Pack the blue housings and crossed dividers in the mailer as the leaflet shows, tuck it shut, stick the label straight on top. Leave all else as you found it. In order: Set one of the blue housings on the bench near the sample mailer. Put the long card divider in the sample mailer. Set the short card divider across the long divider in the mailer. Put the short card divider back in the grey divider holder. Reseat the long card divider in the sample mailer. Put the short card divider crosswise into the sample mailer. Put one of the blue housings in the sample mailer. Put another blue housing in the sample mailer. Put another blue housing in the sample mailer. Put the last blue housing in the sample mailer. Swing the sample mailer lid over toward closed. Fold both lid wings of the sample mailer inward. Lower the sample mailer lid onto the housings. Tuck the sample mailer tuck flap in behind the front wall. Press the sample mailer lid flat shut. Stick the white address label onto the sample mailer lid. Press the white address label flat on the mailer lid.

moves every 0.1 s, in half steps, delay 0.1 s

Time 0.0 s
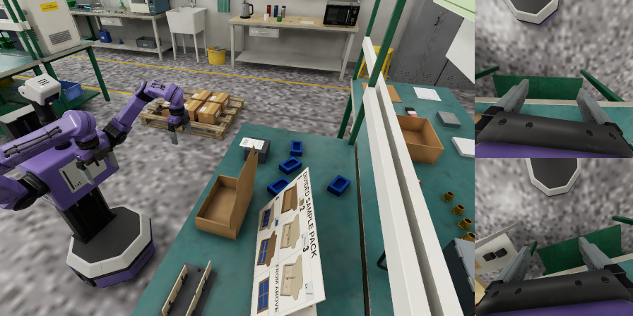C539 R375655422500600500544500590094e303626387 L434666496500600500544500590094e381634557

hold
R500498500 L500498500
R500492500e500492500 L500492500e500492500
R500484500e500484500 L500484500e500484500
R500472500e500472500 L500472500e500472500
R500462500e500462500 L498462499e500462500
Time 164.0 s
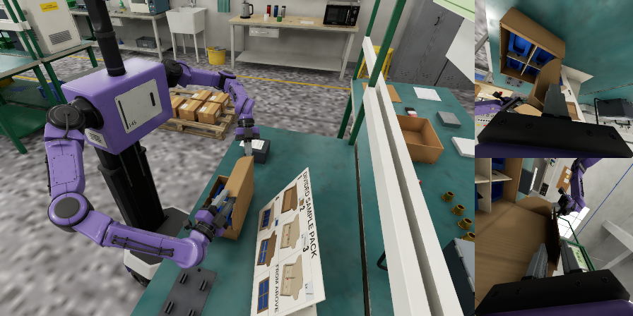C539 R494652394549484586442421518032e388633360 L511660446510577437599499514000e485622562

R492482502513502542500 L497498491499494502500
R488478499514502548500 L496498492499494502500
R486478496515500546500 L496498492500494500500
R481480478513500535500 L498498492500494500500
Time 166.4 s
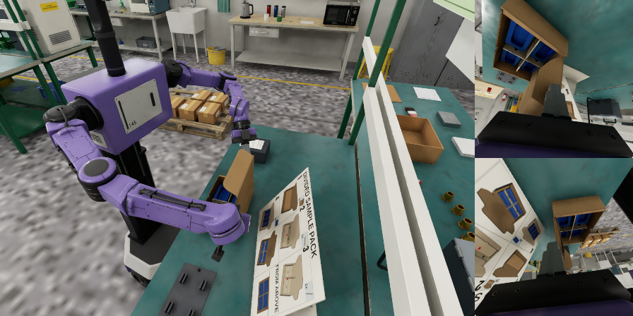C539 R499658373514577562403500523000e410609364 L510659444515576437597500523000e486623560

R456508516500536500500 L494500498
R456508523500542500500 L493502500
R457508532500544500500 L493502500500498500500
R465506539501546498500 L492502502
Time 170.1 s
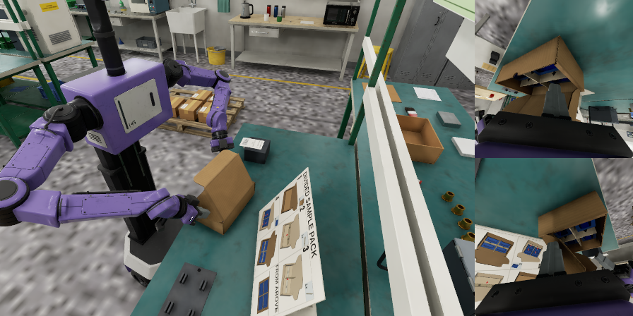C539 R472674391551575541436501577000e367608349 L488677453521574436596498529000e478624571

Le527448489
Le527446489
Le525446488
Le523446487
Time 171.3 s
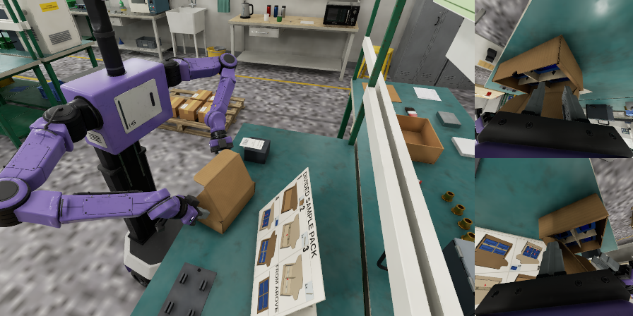C539 R472675391550576542436501577000e367608349 L488677454527571435593497536035e487605566

L506482499474448481500
L511480495473446480500
L510480492472446481500e528526432
L513478494470446480500e538506407
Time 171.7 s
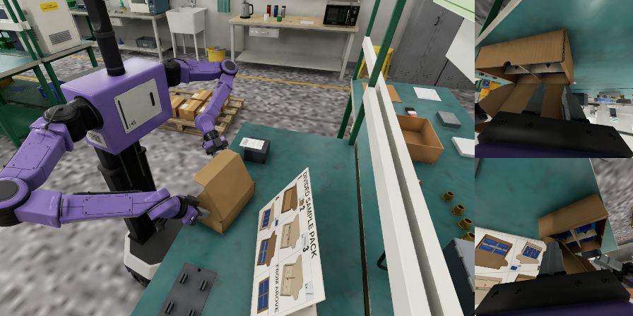C539 R472675391550576542436501577000e367608349 L489674454550560438580495560035e487613562

L516478494470446480500e535514403
L521482494471446478500e521542413
L522488496474452481500
R498514503 L519492496479460484500
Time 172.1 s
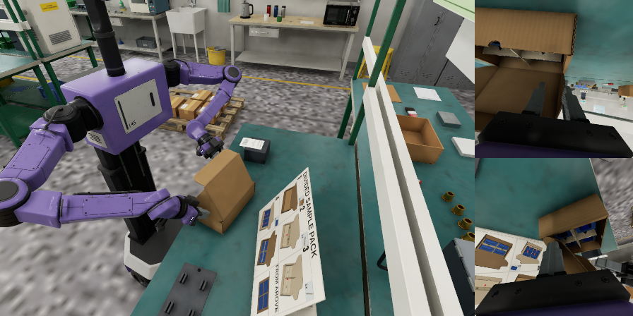C539 R472675391550576542436500577000e367608349 L491671453572545447560498580035e492616549

L516496498485472490500
hold
hold
L503500499
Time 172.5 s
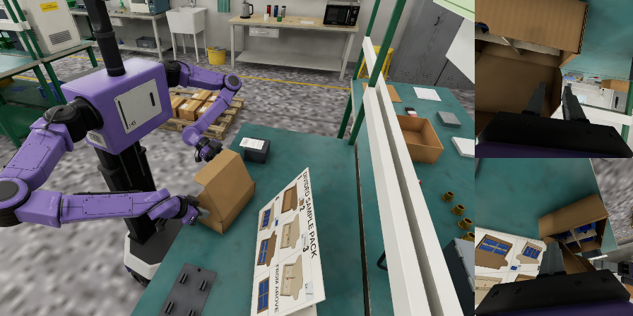C539 R472675391550576542436501577000e367608349 L493671452580538453550501586035e491622545

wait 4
L502502501
hold
hold
hold
R499512502 L507500504504508498500
R499510502 L513502509508518496497e509450511
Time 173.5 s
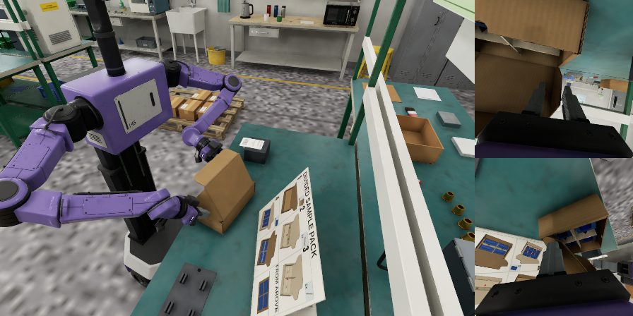C539 R472675391550576542436501577000e367608349 L493671452580538453551501586035e491622545

R499506502 L523504505508518496500e514438504
L529510495e516444491
R499506502 L534514484503504499500e512468479
L535518476499498502500e507490471
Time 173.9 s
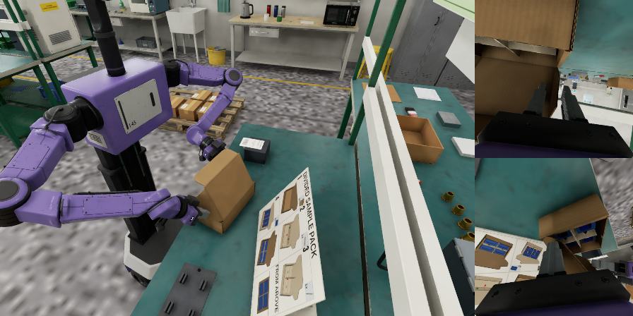C539 R472675391550576541436500577000e367608349 L497672452577538448557497582032e493614545

R499506502 L532516478499494502500e504502472
L527512482496494502486
L515508488
L509504494497498501479
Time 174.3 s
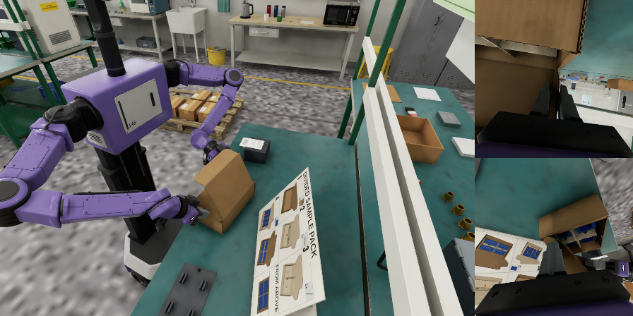C539 R472675391550576541436500577000e367608349 L501674449578538450555498584018e494614542

hold
R500504500
R502496489
R505486477499496502500
R514472464497488501500 L502500497501496503500
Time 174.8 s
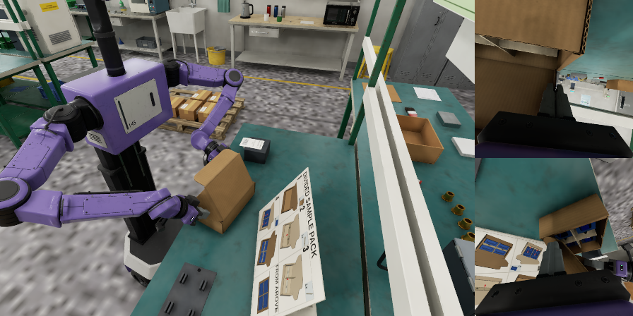C539 R472675390549576541436500576000e367608349 L501674449578538450554499584006e494614542

R527458453497478498500 L503498495502494508500
R542444451493458496500e544500503 L506492492504490515500
R555432453491444492500 L508488488509488523500
R555432464489438491500 L512484486512488529500
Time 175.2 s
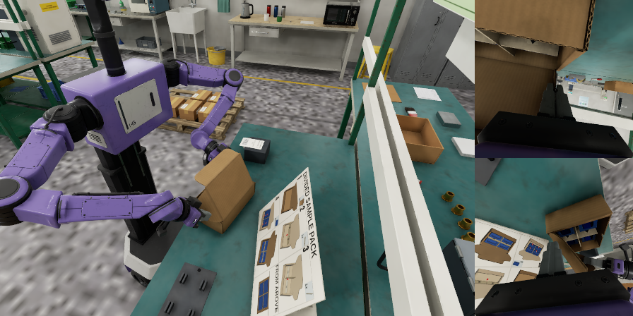C539 R476668384545577545427503568000e372607349 L502674448578542453552500586006e494613541

R546440478491444492500 L514482486515488532500
R528460494494462494500 L515480484516488534500
R510480507 L517480482517488533500
L515482484515488532500
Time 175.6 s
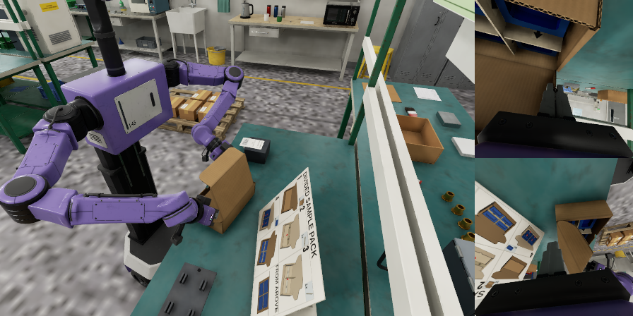C539 R483660381534578553411508545000e381607350 L504671446572558462546502589006e495608539

R498498506498498499500 L513484484514490526500
L509488489511494519500
R499500502 L507492493507498512500
R492504504500502500500
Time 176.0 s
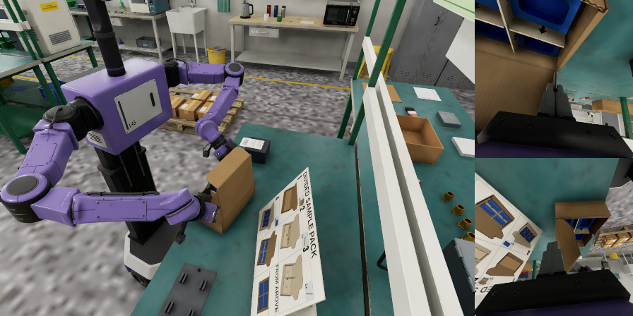C539 R483659381534578553410509543000e381606350 L506669444564570470541501591006e496605537

R484504509502506501500 L502496497501500503500
R476508511502514501500
R473508511503524502500
R474508514503530502500
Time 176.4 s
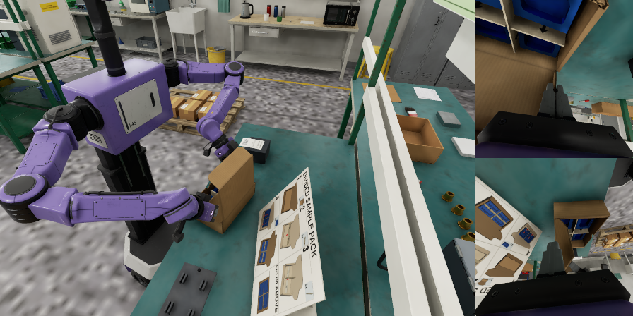C539 R481660383535578552412509547000e377606349 L506668444563572471541501591006e496604536

R476508518505532503500
R480506523505532503500
R483506525505532503500
R487504527502532504500
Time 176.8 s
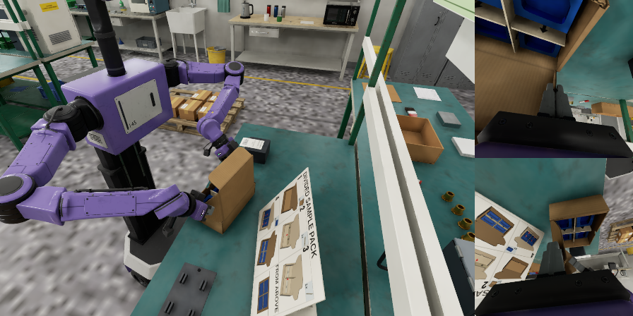C539 R477661385543577547421506561000e371605349 L506668444563572471541501591006e496604536

R490504529502532504500e481502499
R493504529502532504500e484498499
R496502528505530503500e488500499
R500502526505530503500
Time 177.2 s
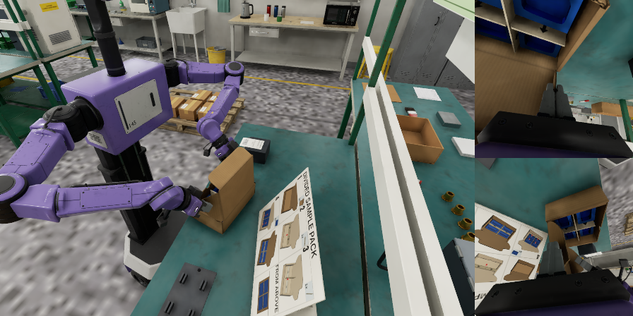C539 R476662389549578540433505574000e368604348 L506668444563572471541501591006e496604536

R502502526505528503500
R503500524503526502500
R504500522503524502500
R507498519503522502500
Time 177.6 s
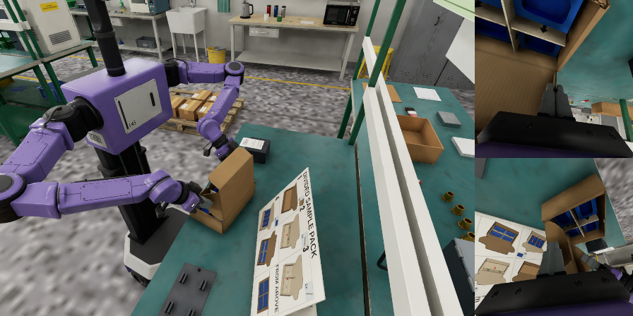C539 R476662392554577534444502583000e368604348 L506668444563572471541501591006e496604536

R506498516503520502500
R506498513503516502500
R506498513502512501500 L499498502
R505498511502508501500
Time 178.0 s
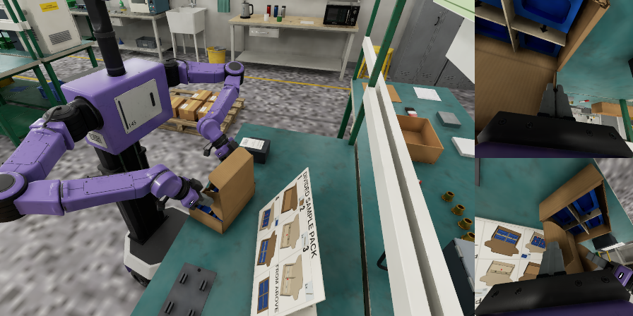C539 R477662394556578529454500589000e369603348 L506668444563572471541501591006e496604536

R505498511
hold
hold
hold
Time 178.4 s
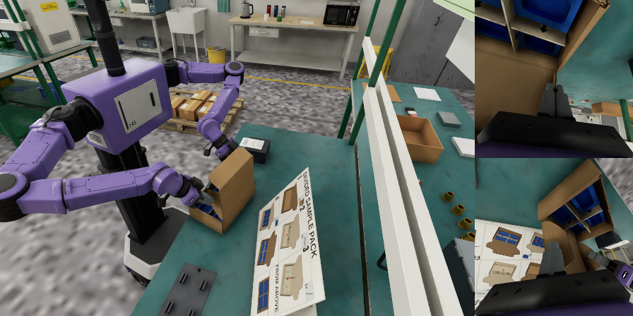C539 R477662395556578528456500590000e370603348 L506668444563572471541501591006e496604537

hold
R498500506501500498500 L496500502497500493500
R495502511501502496500 L494504506493502488500
R487506516 L490510508487502480500
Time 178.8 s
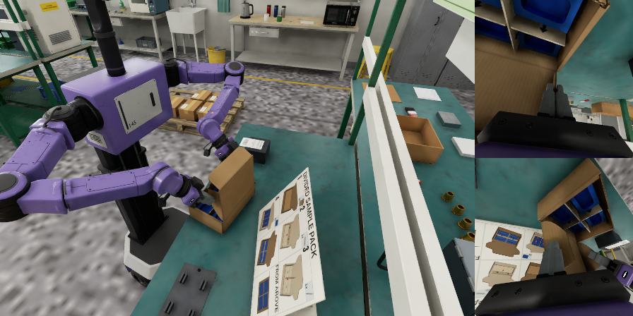C539 R477662396557577528456500590000e370603348 L506669444564571470541501591006e496604537

R481510518 L485514512483502475500
R474516521 L482520512481502468500
R471520522 L480524513480504465500
R472522520 L481526514480506465500e491554503
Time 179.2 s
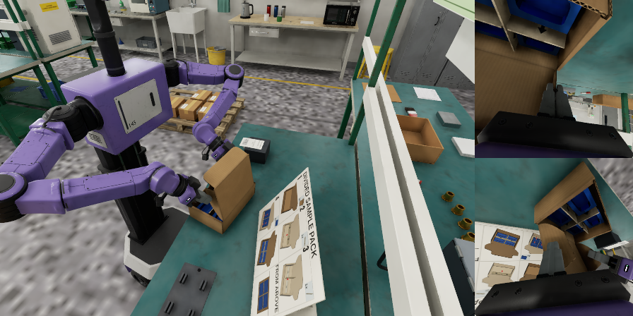C539 R474664398558577527457501590000e368604348 L504671446574556463542503591006e495609537

R473524518 L482528512480506465500e492552502
R476524515 L485528512482506469500e490550501
R480524513 L488528511484506470500e491544496
R483522511 L489526509488506475500e497524491
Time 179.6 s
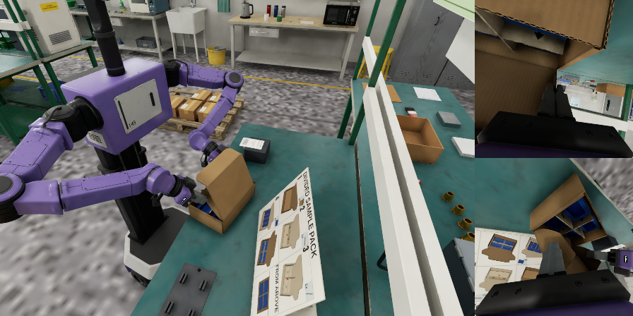C539 R470668401558577527457501590000e366605348 L501674448582537456546505589006e494617537

R487518506 L493522507490506479500e499510483
R485504490 Le502500482
R487490472500496500500 L499512502
R503468466499482502500 L500510500501502498500
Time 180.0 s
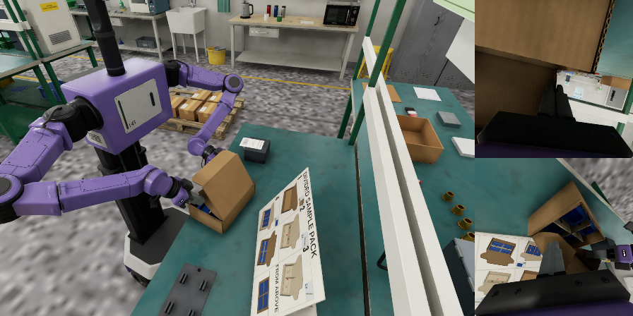C539 R467669400558577527457500590000e363605348 L500676448584527452548504587006e494618535

R525452469497464505500 L500508500
R558436485494440508500e569482500
R582426506493424510500e614486506
R591434548494424508500
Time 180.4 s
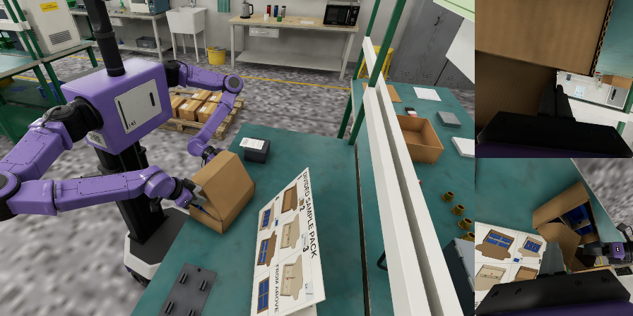C539 R473662396547580537437501578000e369603348 L500676449584526452549504587006e494618535

R586452584496436507500
R567474597498454503500
R544492589499472502500
R517504564
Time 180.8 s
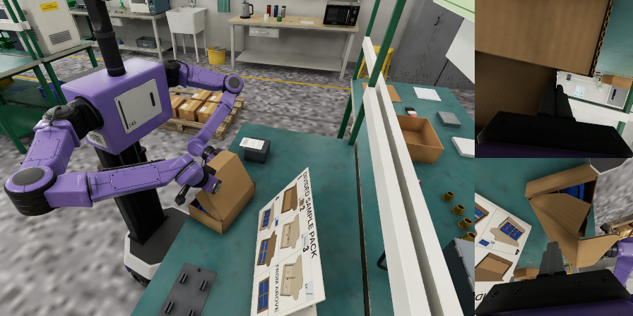C539 R484656409532582548417500556000e389601352 L500676449584526452549504587006e494618535

R498512539500494500500
R491512521
hold
R496504502
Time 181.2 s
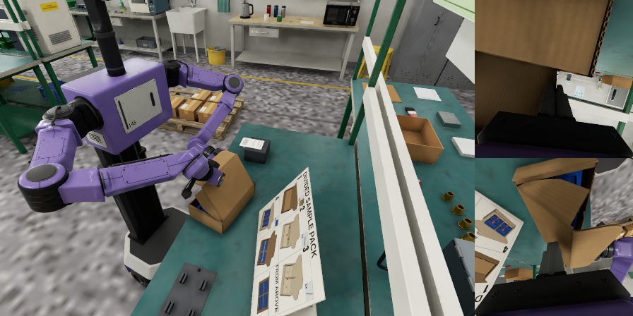C539 R484657414531582548416500554000e391601353 L500676449584526452549504587006e494618535

hold
hold
hold
L503506499502500501526
hold
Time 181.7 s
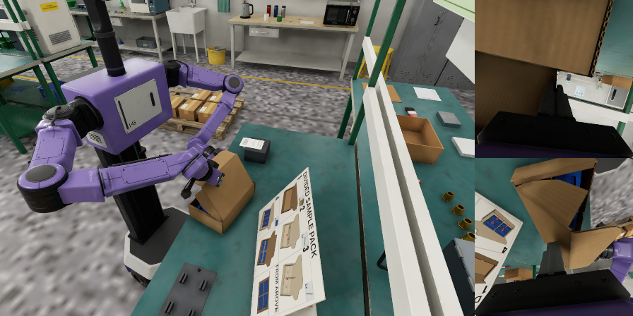C539 R484657414531582549416500554000e391601353 L500676449584526452549504587009e494619535

hold
L499500502501500503500
L486496510503500507500
L472492520507502512500
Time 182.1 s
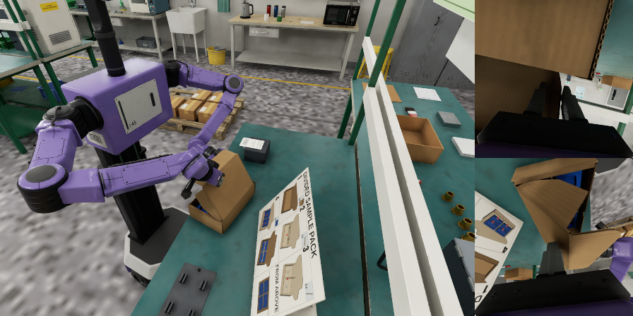C539 R484657414531582549416500554000e391601353 L500677449583527452549504587032e494618535

L457488529512502515500
L446484534514502519500
L431486531518502527500
L418484522524502535500
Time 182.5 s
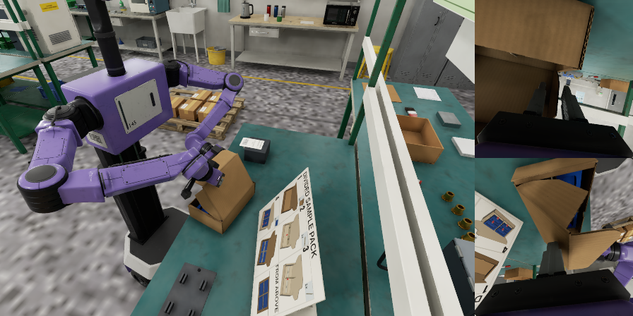C539 R484657414531582549416500554000e391601353 L494675453580536453549503587032e494616539

L404472496531504547500
L396452472536506555468
L407424455538506559500
L428400452539508557500
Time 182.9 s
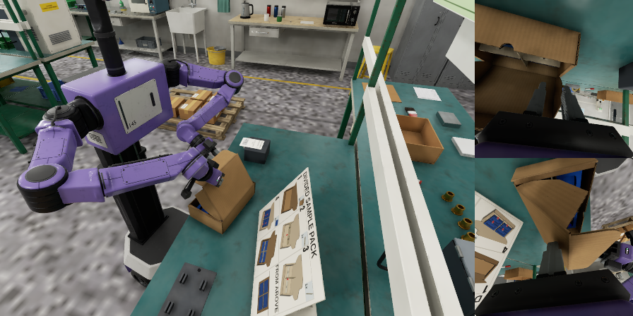C539 R484657414531582549416500554000e391601353 L481671452569560459550502586005e495613536

L461380455537506553500e512414457
L492378458533506548500e508418477
R497504501 L522410457523504537500
R494508501499500502500 L544454455
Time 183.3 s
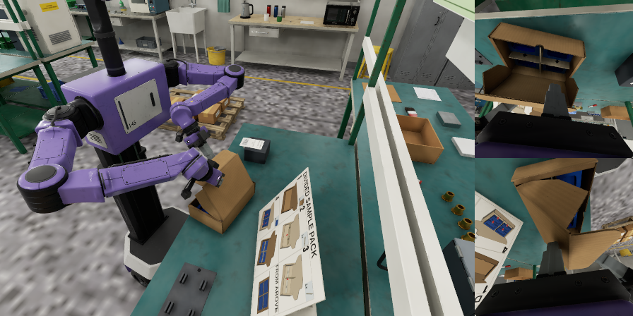C539 R484657414531582549416500554000e391601353 L475655446548583471553499585000e496602530

R491512503499508502500e492506497 L548490460506502513500e498496492
R489514502499516502500 L542506470e499516497
R486516503500522500500 L525508483
R485516504500526500500 L513506492
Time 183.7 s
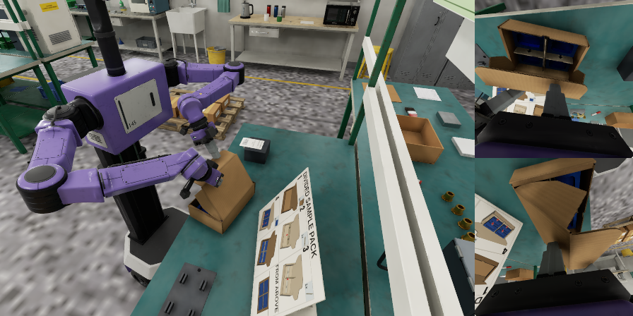C539 R483659414533582547418500557000e389602352 L481652440541587474554500584000e496602530

R483518508500528500500 L504514498
R481518507499528502500 L497526501
R481520507500528500500 L489534505
R481520507500528500500 L484536509
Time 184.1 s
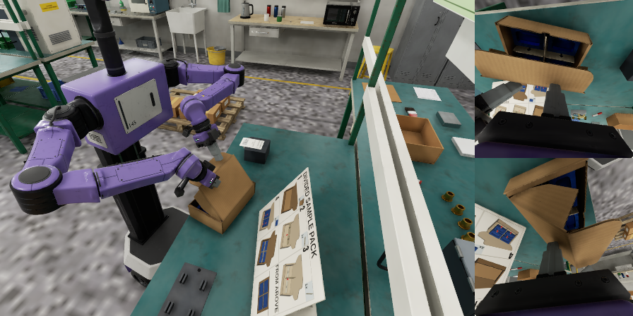C539 R481661415539582542427500568000e387601351 L482654440541587474554500584000e496604530

R481520507500528500500 L480534513
R481520507500528500500 L478534514
R485518504502528501500e492506497 L480532513e497520501
R488516504502526501500 L481530511
